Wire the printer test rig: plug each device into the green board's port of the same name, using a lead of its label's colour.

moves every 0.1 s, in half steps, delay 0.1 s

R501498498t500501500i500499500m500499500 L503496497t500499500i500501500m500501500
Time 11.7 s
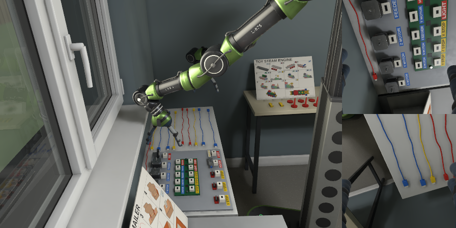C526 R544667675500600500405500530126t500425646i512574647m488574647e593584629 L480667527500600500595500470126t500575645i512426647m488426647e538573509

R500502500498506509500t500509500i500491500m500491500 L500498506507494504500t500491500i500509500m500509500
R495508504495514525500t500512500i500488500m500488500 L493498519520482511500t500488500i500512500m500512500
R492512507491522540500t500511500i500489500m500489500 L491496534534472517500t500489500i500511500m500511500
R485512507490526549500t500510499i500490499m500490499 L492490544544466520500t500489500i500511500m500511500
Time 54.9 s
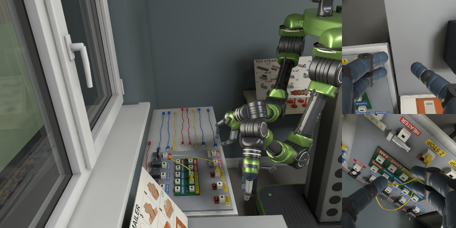C526 R544671544463591518561539431029t500476646i512523647m488523646e622662585 L553682461503600500465501406030t500525646i512477647m488477646e617681509

R462450632534476469500 L450496632476554463500
R466450638531474470500 L455500641471554467500
R469448639527472473500 L458502646468554470500
R474446642520468475500 L465500648465554475500
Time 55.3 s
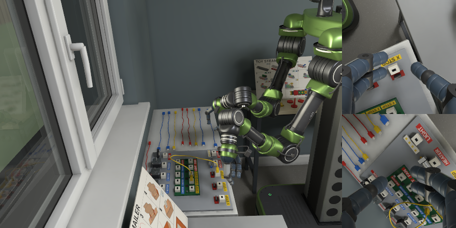C526 R539664563474592528575538445029t500476646i512523647m488523646e616665593 L546682481518597484441497419030t500525646i512477647m488477646e612681521

R476446643513466480500 L469498649462554478500
R480444644506460484500 L476498649461554480500
R483444645502456487500 L480498648459554483500
R485446644501452489500 L483496647460554485500
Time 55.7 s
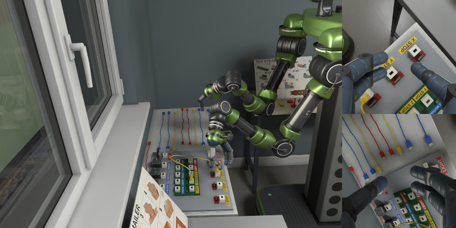C526 R535656586478594527588531465029t500476646i512523647m488523646e611669604 L541681504520588457419490443030t500525646i512477647m488477646e615683535

R486450640502450491500 L485496646460554485500
R487458625505454490500 L489494645460556485500
R490466605508462491500 L491496645462556484500
R493476575507474494500 L493498644461556482500
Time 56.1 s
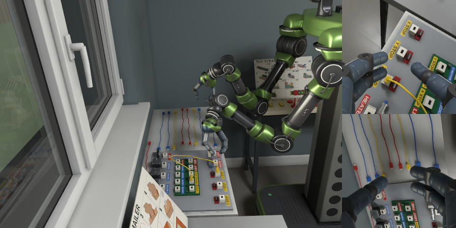C526 R532648609477594523596526492029t500476646i512523647m488523646e606671615 L538680530508572431403489477030t500525646i512477647m488477646e621685545

R497486545505484496500 L492500642463556482500
R500492521 L489502639465556479500
L489506631468552476500
L486508613472546477500
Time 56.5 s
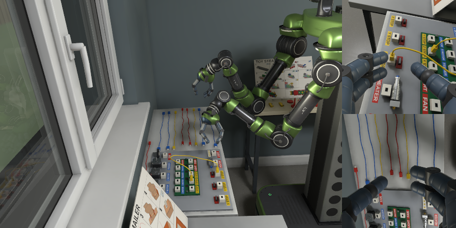C526 R532647613477594524597525497029t500476646i512523647m488523646e605671618 L536680550494558418400498506030t500525646i512477647m488477646e624685553

L487510589479536479500
L490506557487524485500
L496504528493512492500
hold
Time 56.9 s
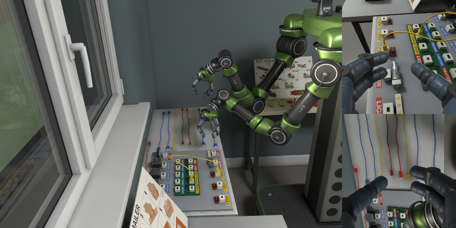C526 R531647613477594524597525497029t500476646i512523647m488523646e605670618 L534681562485550415403509522030t500525646i512477647m488477646e624684557

hold
hold
L502498499
hold
hold
L501498498
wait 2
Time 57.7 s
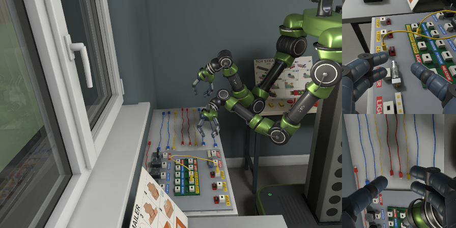C526 R531647613477594524597525497029t500476646i512523647m488523646e605670618 L534682562485550415403509522030t500525646i512477647m488477646e624684557

hold
hold
B506499500
B516497500
B528495500
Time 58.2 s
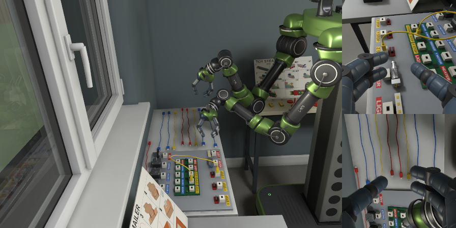C526 R528646614476594524597525497029t500476646i512523647m488523646e602670619 L531681562485550415403509522030t500525646i512477647m488477646e621684557

B538493500
B546491499
B551490499
B554489499
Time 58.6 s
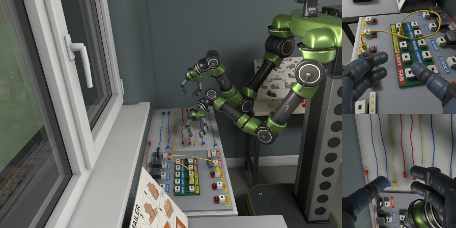C526 R511647618477594524597525497029t500476646i512523647m488523646e584670623 L513682566485550415403510522030t500525646i512477647m488477646e603683562

B555489500
B552490500
B547492500
B539493499
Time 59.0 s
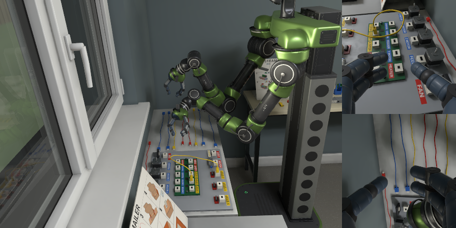C526 R489647623477594524597524497029t500476646i512523647m488523646e563670628 L491682572485550415403510522030t500525646i512477647m488477646e582684567

B530494499
B519496500
R506496500
hold
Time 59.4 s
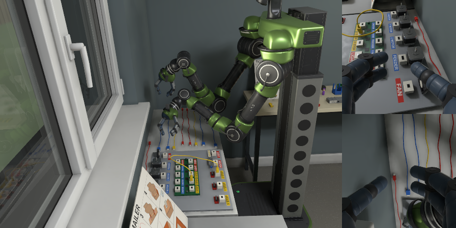C526 R480647626477594524597524497029t500476646i512523647m488523646e554671630 L483682574485550415403510522030t500525646i512477647m488477646e573684569

hold
hold
hold
hold
